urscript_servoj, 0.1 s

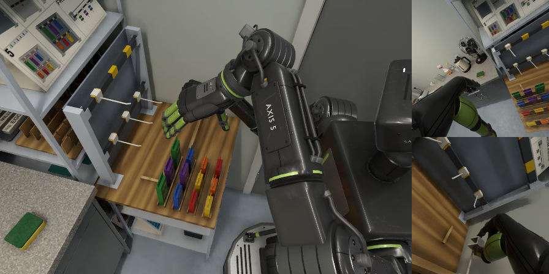R joints 12 22 24 110 2 -77 -10, 468 -521 183, 9 -41 -91, 94 -28 22, 7, tips 15 30 125, 16 61 126, 7 44 65, -10 41 58, -22 41 52. L joints 135 4 -84 78 97 -98 74, 423 -66 582, 0 0 -100, -100 0 0, 96, tips 15 12 123, 21 -106 124, 4 -106 125, -13 -107 122, -28 -104 102. Torso joints 460. Base. Camera 418 304 1044, -2 -59 -80, -100 -2 4
servoj([0.2026, 0.3872, 0.4222, 1.9137, 0.0367, -1.3430, -0.1691]) # right
rq_move(236) # right
set_thumb([0.015, 0.030, 0.125]) # right
set_index([0.016, 0.061, 0.126]) # right
set_middle([0.007, 0.044, 0.065]) # right
set_ring([-0.010, 0.041, 0.058]) # right
set_little([-0.022, 0.041, 0.052]) # right
servoj([2.3566, 0.0779, -1.4674, 1.3555, 1.6843, -1.7118, 1.2928]) # left
rq_move(0) # left
set_thumb([0.015, 0.012, 0.123]) # left
set_index([0.021, -0.106, 0.124]) # left
set_middle([0.004, -0.106, 0.125]) # left
set_ring([-0.013, -0.107, 0.122]) # left
set_little([-0.028, -0.104, 0.102]) # left
set_torso([0.460])
set_base([0.000, 0.000, 0.0000])

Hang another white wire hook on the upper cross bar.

servoj([0.3613, 0.3974, 0.3159, 1.8842, -0.0530, -1.4437, -0.1387]) # right
rq_move(255) # right
set_thumb([0.016, 0.044, 0.121]) # right
set_index([0.018, 0.048, 0.121]) # right
set_middle([0.006, 0.044, 0.064]) # right
set_ring([-0.010, 0.041, 0.057]) # right
set_little([-0.021, 0.041, 0.052]) # right
servoj([2.3579, 0.0776, -1.4665, 1.3566, 1.6851, -1.7124, 1.2944]) # left
